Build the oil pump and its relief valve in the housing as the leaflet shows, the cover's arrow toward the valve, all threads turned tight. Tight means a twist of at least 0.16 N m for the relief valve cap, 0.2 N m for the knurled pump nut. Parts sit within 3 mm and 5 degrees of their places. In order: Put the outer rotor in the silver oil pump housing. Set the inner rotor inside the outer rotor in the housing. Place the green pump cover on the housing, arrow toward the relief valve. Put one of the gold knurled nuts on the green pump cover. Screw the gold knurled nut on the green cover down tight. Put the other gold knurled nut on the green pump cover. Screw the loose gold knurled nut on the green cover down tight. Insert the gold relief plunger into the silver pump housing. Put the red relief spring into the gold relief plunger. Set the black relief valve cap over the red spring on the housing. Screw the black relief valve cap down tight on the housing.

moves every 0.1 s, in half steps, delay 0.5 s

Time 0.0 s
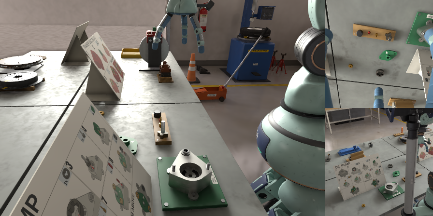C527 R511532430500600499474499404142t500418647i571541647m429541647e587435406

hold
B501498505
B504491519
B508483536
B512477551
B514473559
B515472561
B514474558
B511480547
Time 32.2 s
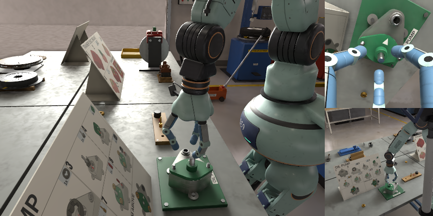C527 R513580365499600500600501493046t500469647i527515647m473516647e554448399

R418510596501538502500
R418512599501538502500
R418514596501536502500
R416518597501538502500
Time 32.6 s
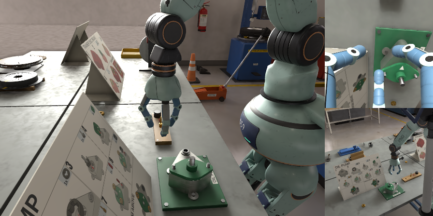C527 R496578385500600500592500461047t500468647i527516646m473516647e548450407

R416522597501538502500
R419524595501538502500
R419526595501538502500
R421530594501540502500
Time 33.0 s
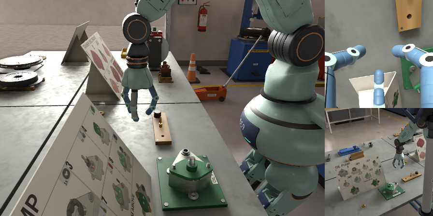C527 R475580409500600499574500433047t500468647i527516646m473516647e535458418

R419536595501542502500
R426544587501542502500
R433552579501542502500
R454554552501534502500
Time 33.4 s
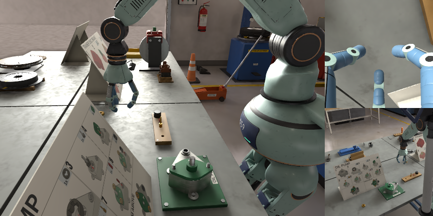C527 R457585431500600499552499414047t500468647i527516646m473516647e524471428

R476550527501524502500
R489530509501514502500
R497510500
hold
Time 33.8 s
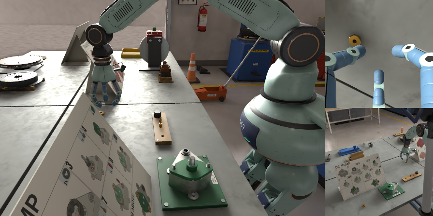C527 R440593451501600499522499402047t500468647i527516646m473516647e513491438

hold
R497514500
R493526501t500506500i495497500m505497500
R494530499501500502500t500512500i490494500m511494500
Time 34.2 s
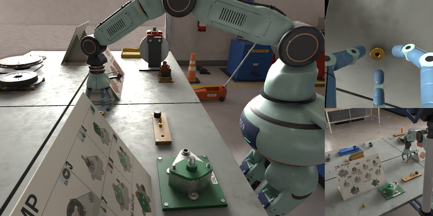C527 R435602457501600500507500400047t500468647i527516646m473516647e510499441

R497526500t500512500i490494500m511494500
R500516500t500502499i498499499m503498499
Rt500506498i492496497m508495496
R500500500t500510496i487493494m513492493
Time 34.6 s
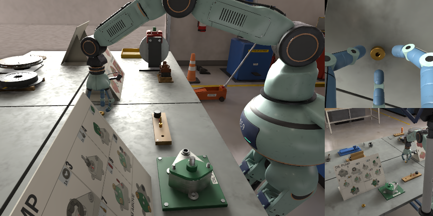C527 R435603457500600500506500400047t500468647i527516646m473516647e510500441

Rt500513495i485491493m515491492
hold
hold
R502478496
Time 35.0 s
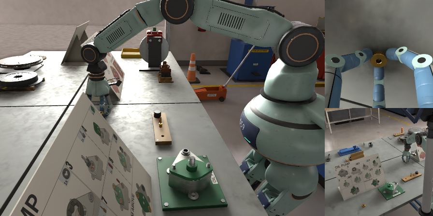C527 R434608457500600500506500400025t500480646i519511646m483510647e509504441

R507454489
R525438467
R545432441
R560438419
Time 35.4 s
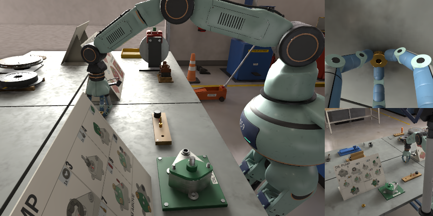C527 R434608457500600500506500400021t500482646i516509645m485509645e509504441

R569448407
R574458400499502498500
R576466399
R576472399
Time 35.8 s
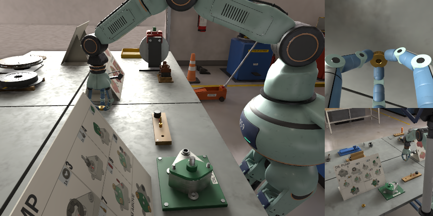C527 R438598452499600500506501400021t500482646i516509645m485509645e511495438

R576476399
R576480396
R577484395499502498500
R576488396
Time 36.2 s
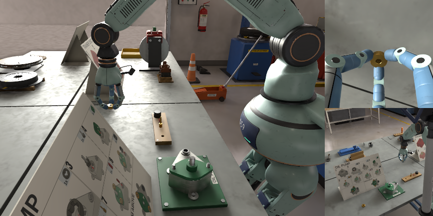C527 R453587431499600501505501400021t500482646i516509645m485509645e521474428

R576490396t500512495i486493493m514491493
R577492398
R577496398
R572500401
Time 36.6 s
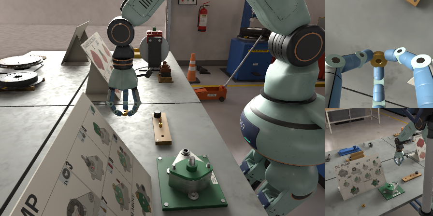C527 R470582409499600501505501400021t500482646i516509645m485509645e532461418

R569506407499502498500
R564512411m515491492
R559520417
R542528441
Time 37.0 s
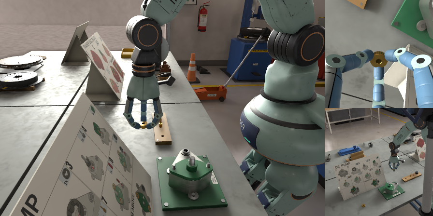C527 R487580386499600501504501400021t500482646i516510645m484509646e541454408

R524532469
R511522488
R502508496497502500500
hold
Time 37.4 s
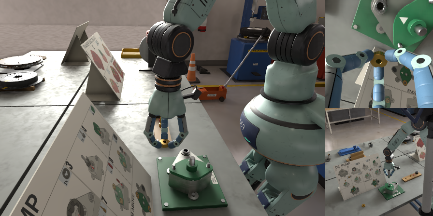C527 R502582366499600501503501400020t500482646i516510645m484509646e547453399

hold
R500500500
hold
hold
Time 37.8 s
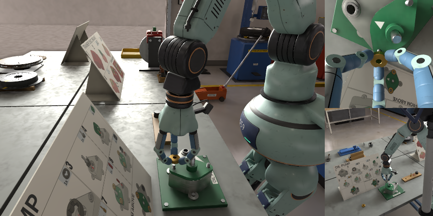C527 R506587360499600500503500400020t500482646i516510645m484509646e547455393

R500506500500498497500
R498514501
R498514501
R500512500
R502510499
R502510499m516492491
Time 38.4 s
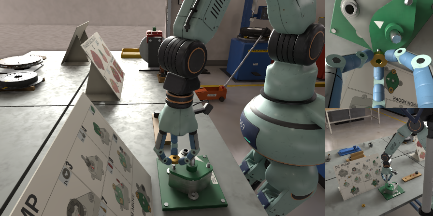C527 R506587360499600500502500400020t500482646i516510645m484509646e547455393

R500506500
hold
R501502502
hold
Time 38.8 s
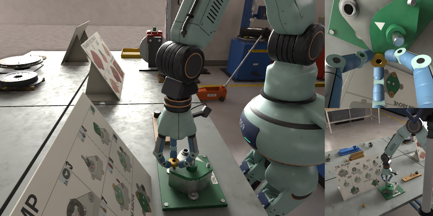C527 R506591360501600500503500400020t500482646i516510645m484509646e544457392

R501502502500508500500t500510495i488492494m514492492
R501502502500540500500t500509496i489493495m513492494
R502502499500576500500t500508496i489494495m512493494
R502502499500592500500i489494495m511492494
R503502500500594500500t499507497i490495496
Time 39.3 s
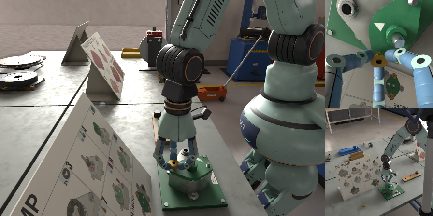C527 R506591360500600500503500400020t500483646i516510645m484510646e544458392

R503502500500596500500m511493495
R500502500500588500500t500505498i493496497m508495496
R500502500499556498500t500502499i497498499m503498499
R500502500499522498500t500499500i501500500m499500500
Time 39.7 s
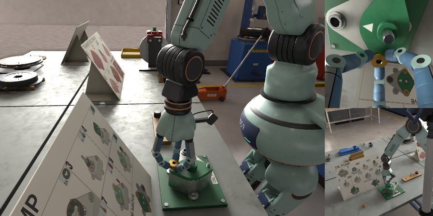C527 R506591360500600500457500410021t500482645i516510645m485510646e544458391

Rt500497500i503502500m497501500
Rt500496500i504502500m496502500
hold
Rt500497500i501501500m497501500
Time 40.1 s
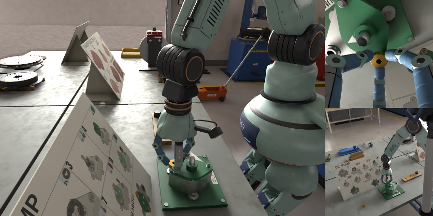C527 R506591360500600500414500449022t500482646i517510646m484510646e544458392

Rt500497500i501501500
R500498500m498500500
R500480500t500498501i502501501
R500462500500494500500t500503501i497498501m503498501
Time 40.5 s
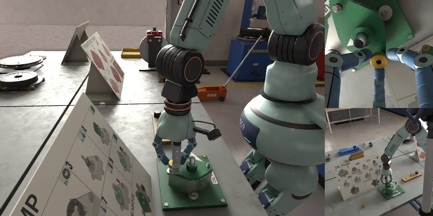C527 R506592360501600500413501451030t500478646i521512646m480512646e544458391

R500466500500460500500
R500480500500424500500t500505500i496497500m504498500
R499492498500410500500t500505500i495497500m505497500
R500498500500406500500t500505500i495497500m505497500
R500500500500404500500t500505500i495497500m505497500
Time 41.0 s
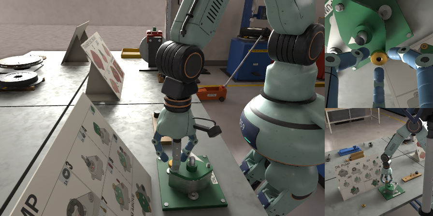C527 R506587360501600500414500449033t500475647i521513647m479512646e546455393

R500500500500406500500t500505500i495497500m505497500
R500502500500400500500t500505500i495497500m505497500
R500504500500398500500t500505500i495497500m505497500
R500506500500392500500t500505500i494497500m505497500
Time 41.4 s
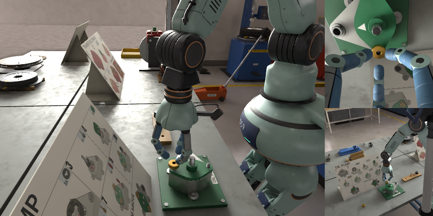C527 R506585360501600500462500408020t500482647i516509647m484509647e548454394

R500506500500392500500t500505500i494497499m505497499
R500506500500392500500t500505500i495497499m505497499
R500506500500392500500t500502499i497498498m503498498
R500506500498390501500t500504498i493496497m507496497
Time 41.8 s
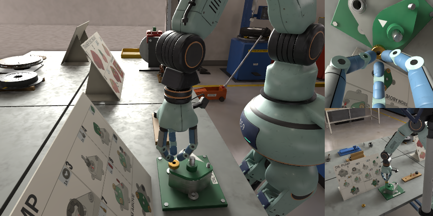C527 R506585360501600500535499406007t500488647i510506647m490506647e547454394

R500506500498394501500t500505497i493496496
R500506500500394500500t500505498
R500506500500400500500
R500510500500438500500
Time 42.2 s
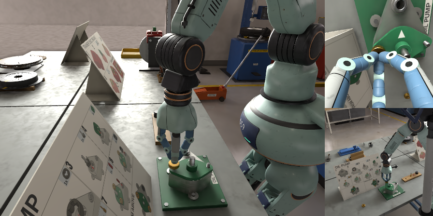C527 R506586360501600500588499453000t500492647i507504648m493504648e547455393

R500514500500488500500
R500514500500546500500
R498514501500592500500t500507496i490495494m510495494
R498514501500610500500t500510495i486493492m513493492
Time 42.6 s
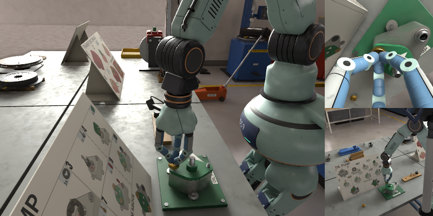C527 R506588360501600500591499540000t500492647i506503647m494503648e546456393

R501514502502616499500
R501514502502614499500
R501514502502618499500
R501514502502614499500
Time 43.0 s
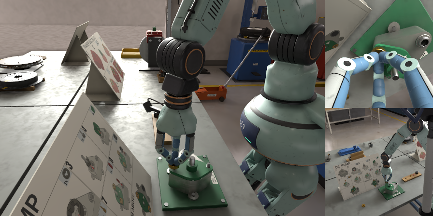C527 R506588359501600500596500527000t500492647i507503647m494503647e546456393

R501514502502616499500
R501514502502614499500
R501514502500614500500
R501514502500616500500
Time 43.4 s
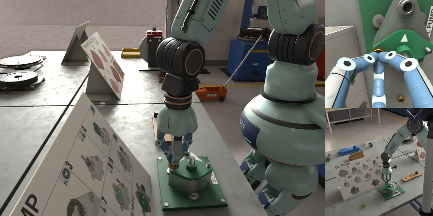C527 R506588359500600500577499436000t500493647i506503647m494503647e546456393

R501514502502616499500
R501514502500618497500
R501514502499616498500
R501514502502618499500
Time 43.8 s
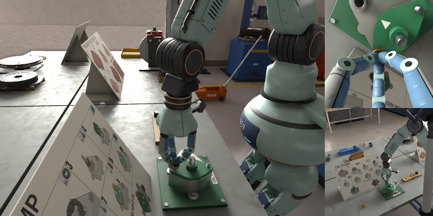C527 R506588359500600500513500401000t500493647i506503647m494503647e546456392

R503514500502614499500
R503514500500616500500
R503514500500614500500
R503514500502614499500
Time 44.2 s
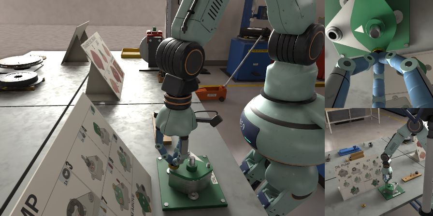C527 R506588360500600500432500426000t500493647i506503647m494503647e546456393

R502514499500616497500
R502514499499616498500
R502514499500614500500
R502514499500614500500
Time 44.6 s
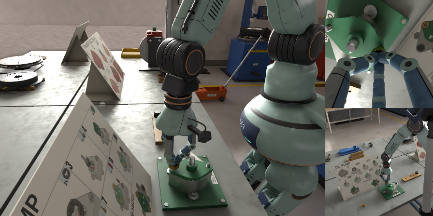C527 R506588360500600500401500514000t500493647i506503647m494503647e546456393

R500514500500614500500
R500514500502616499500
R500514500502608499500
R500514500500566500500
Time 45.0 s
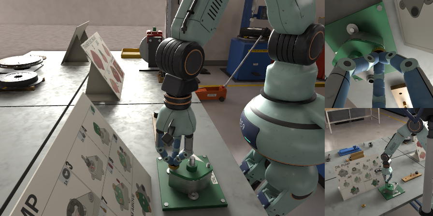C527 R506588360500600500438501578000t500493647i506503647m494503647e545456393

R500514500500524500500
hold
hold
R500506500
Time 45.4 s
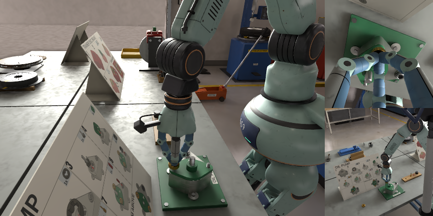C527 R506588360501600500526500596000t500493647i506503647m494503647e545456392

R500500500500494500500
R500498500500454500500
R500498500500412500500
R500500500500392500500
R500500500500390500500
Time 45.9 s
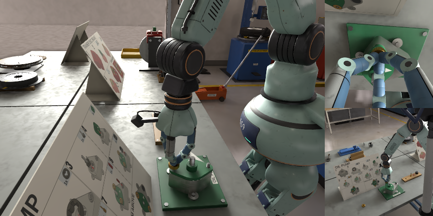C527 R506588360500600500536500593000t500493647i506503647m494503647e545456392

R500500500500386500500
R500500500499386498500
R500500500499388498500
R500500500500388500500t500504498i494497497m506497497
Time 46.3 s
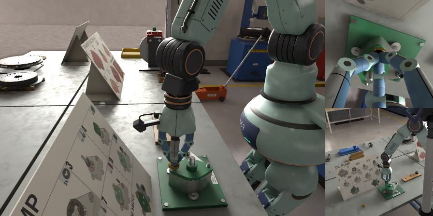C527 R506588360500600500491500600000t500493647i506503647m494503647e546456393

R500502500500386500500t500503498m505497497
R500502500500388500500i494497497
R500500500500386500500
R500500500500388500500i494497497
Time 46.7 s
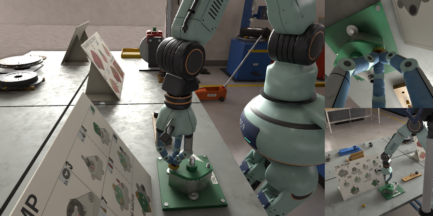C527 R506588360501600500419501558000t500493647i506503647m494503647e546456393

R500500500500388500500
R500500500500388500500
R502500499500388500500i495497497m505497497
R503500500500386500500
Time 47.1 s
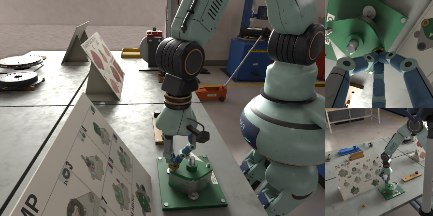C527 R506588360501600500401501487000t500492647i506503647m494503647e546456393

R500500500500386500500
R498502501500386500500
R500502500500388500500
R500500500500388500500
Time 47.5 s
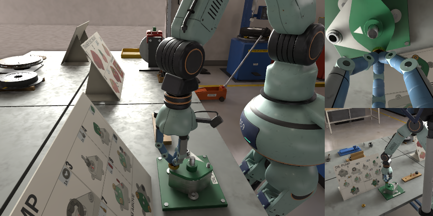C527 R506588360500600500454500411000t500492647i506503647m494503647e546456393

R500500500500390500500
R500500500500388500500
R500500500500386500500
R500500500500386500500
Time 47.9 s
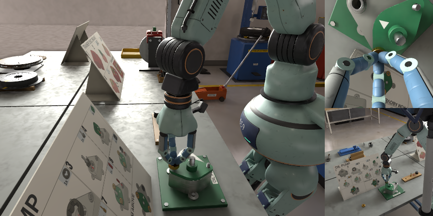C527 R506588360501600500538499408000t500492647i506503647m494503647e546456393

R500500500500386500500
R500500500500396500500
R500506500498438501500
R500512500498486501500
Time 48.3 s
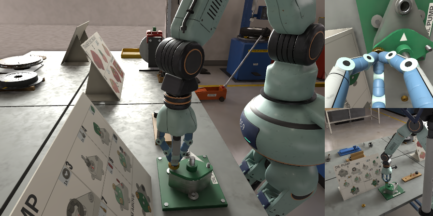C527 R506588360501600500595499468000t500492647i506503647m494503647e546456393

R500512500500544500500
R500512500502592499500t500505497i493496496m507496496
R500512500502610499500t500508496i489494494m511494494
R500512500500614500500t500510495i487493492m512493492
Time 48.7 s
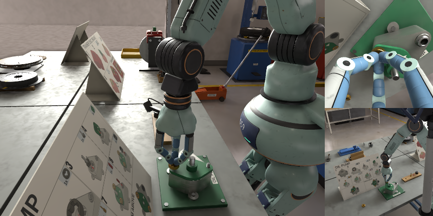C527 R506588360501600500592499540000t500492647i506503647m494503647e546456393

R500512500500616500500m512493493
R500512500500614500500
R500512500500614500500m513493493
R500512500502614499500
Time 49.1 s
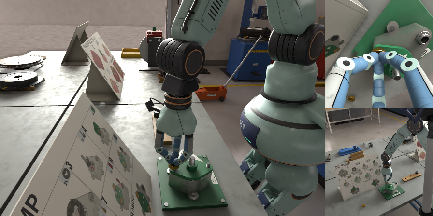C527 R506588360501600500599499516000t500492647i506503647m494503647e545456392

R500512500502616499500
R500512500500618500500m512493493
R500512500500614500500
R500512503502614499500
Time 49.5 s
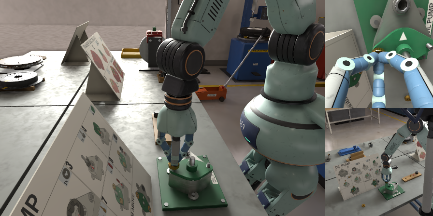C527 R506588360500600500570500428000t500493646i506502646m494503646e546456393

R500512503502616499500
R501512502500616500500
R501512502500616500500
R501512502500614500500
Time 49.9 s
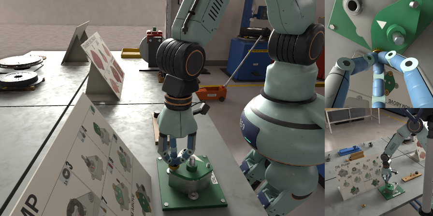C527 R506588359500600500491500400000t500493646i506502646m495503646e546456392

R501512502500614500500
R501512502500614497500
R501512502500614497500
R501512502500614500500
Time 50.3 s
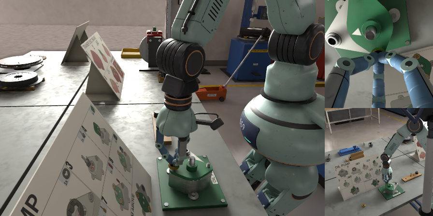C527 R506588359500600500424500435000t500493646i506502646m495503646e545456392

R503512500500614500500
R503512500502616499500
R501512502502616499500
R503512500500616500500
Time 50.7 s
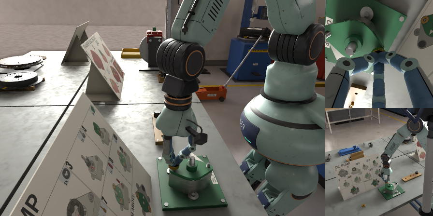C527 R506589360501600500403501525000t500493646i506502646m495503646e545456392

R503512500500618500500
R500512500502608499500
R502512499502566499500
R502512499500524500500
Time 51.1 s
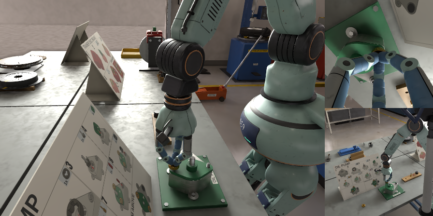C527 R506589360501600500454500589000t500493646i506502646m495503646e545456392

hold
hold
R500504500
R500500500500494500500
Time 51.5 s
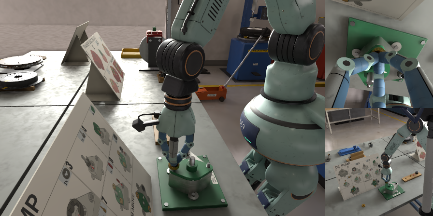C527 R506589360501600500531500595000t500493646i506502646m495503646e545456392

R502498499500454500500
R503498500500412500500
R501500502500394500500i487493493
R498500501500388500500
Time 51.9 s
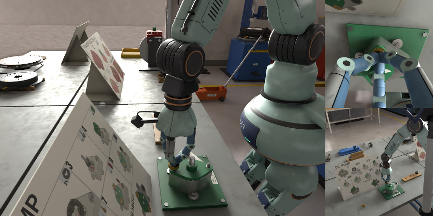C527 R506589360500600500535500594000t500493646i506502646m495503646e545456392

R500500500500388497500
R500500500500388497500
R500502500500388500500t500507497i490495495m509495495
R500502500498388501500t500504498i494497497m505497497
